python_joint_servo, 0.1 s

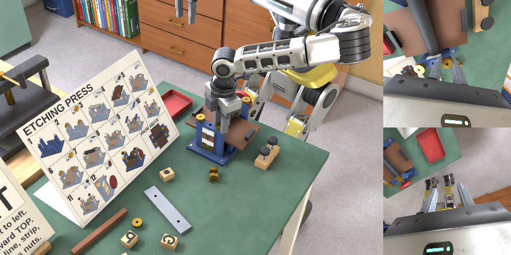R joints 131 49 -102 118 -57 95 -112, 335 -175 1122, 0 0 -100, -1 -100 0, 48. L joints 113 30 -120 91 -70 73 41, 481 145 969, 0 0 -100, 21 98 0, 25. Torso joints 407. Base. Camera 1111 743 1761, -48 -55 -68, -75 66 0
right.servo_j([2.291, 0.856, -1.788, 2.061, -1.000, 1.650, -1.957])
right.gripper.move(0.048)
left.servo_j([1.973, 0.520, -2.090, 1.591, -1.216, 1.274, 0.710])
left.gripper.move(0.025)
torso.move(0.407)
base.move(0.000, 0.000, 0.000)

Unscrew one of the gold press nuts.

right.servo_j([2.290, 0.856, -1.788, 2.062, -1.001, 1.649, -1.956])
left.servo_j([2.004, 0.503, -2.140, 1.590, -1.178, 1.241, 1.210])
left.gripper.move(0.000)
